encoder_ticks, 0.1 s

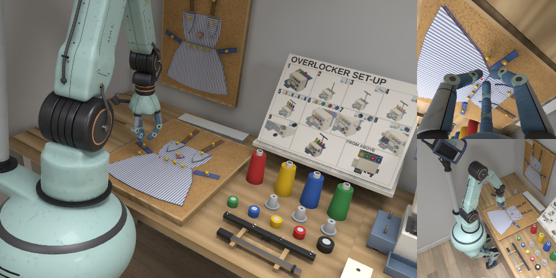R joints -14 11 136 -5 25 16, 300 80 75, -1 0 -100, 100 3 -1, 17, tips 0 -16 147, 14 8 147, -14 8 147. Torso joints 262. Base. Camera -525 -574 668, 78 40 -49, 50 -86 9
1887,2175,3591,1993,2335,2235,17,0,-16,147,14,8,147,-14,8,147,262,0,0,2048

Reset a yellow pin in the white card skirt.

1879,2176,3590,1988,2336,2082,16,0,-17,147,14,8,147,-14,8,147,262,0,0,2048
